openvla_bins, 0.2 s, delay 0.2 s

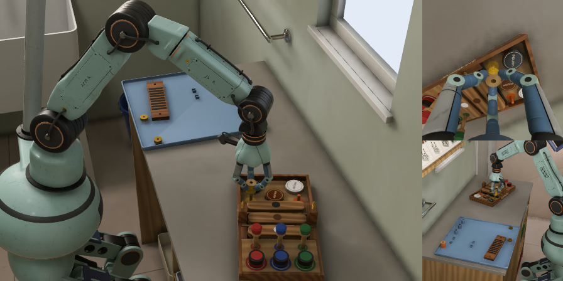R 106 113 1660, -1 79 62, 86 -31 40, 20, tips 0 -17 146, 17 10 146, -15 9 146. Base. Camera 1189, 0 -79 -61

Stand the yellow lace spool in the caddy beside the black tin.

128 129 128 128 129 127 9 128 128 128 128 128 128 128 128 128 128 128 128
